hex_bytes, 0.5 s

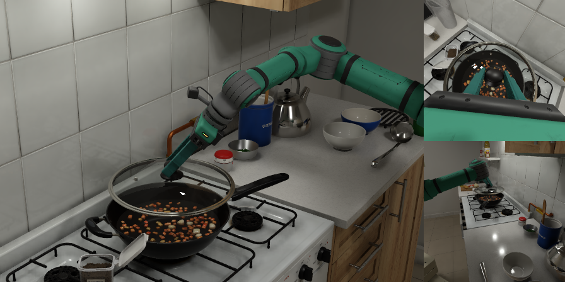R -89 746 1542, -62 78 8, 12 0 99, 53. Camera 983, 1 40 92, 100 -2 0

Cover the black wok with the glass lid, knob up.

7B779A8D98247F17F8AA2
